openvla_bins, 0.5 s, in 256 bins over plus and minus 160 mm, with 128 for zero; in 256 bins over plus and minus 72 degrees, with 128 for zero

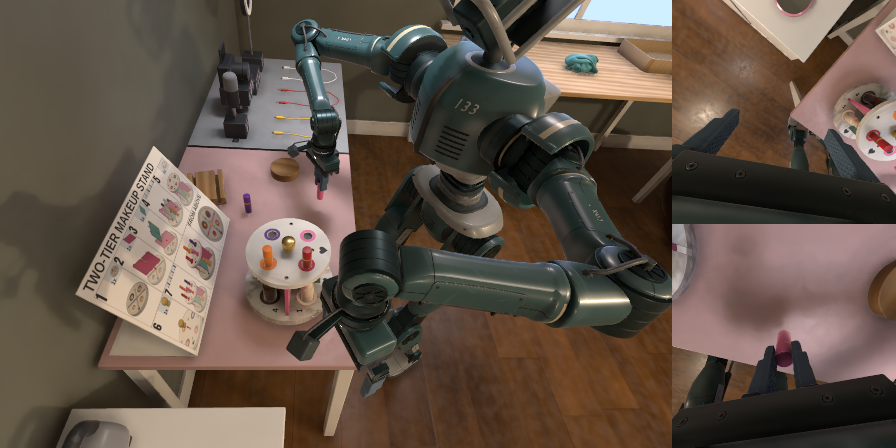R -45 -120 1083, -8 67 74, -51 -66 55, 20. L 17 183 528, -8 67 74, -45 -69 57, 110. Base. Camera 836, 8 -67 -74

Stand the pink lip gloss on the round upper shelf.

126 126 43 128 128 128 32 128 128 128 128 128 128 255 128 128 128
